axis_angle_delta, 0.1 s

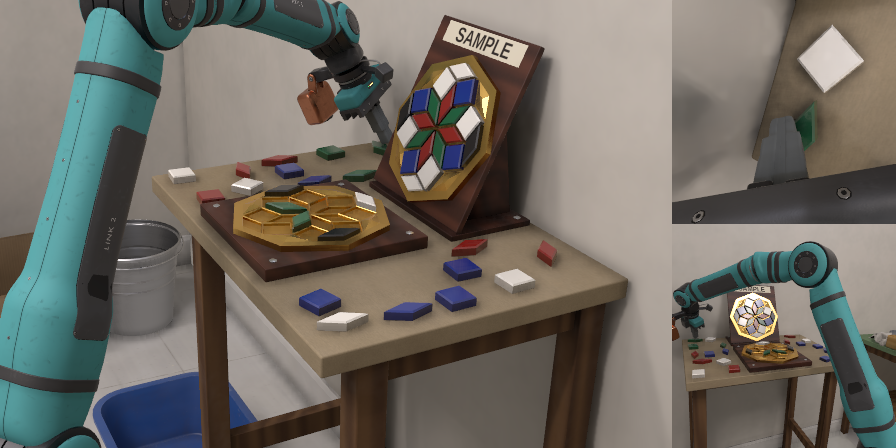R 820 433 30, 44 -16 -88, -81 -48 -33, 0. Camera -67 -995 579, 44 80 -40, 88 -48 1

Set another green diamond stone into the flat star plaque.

position: -1.1 0.1 -0.2; rotation: -0.11 0.99 0.11 0.2
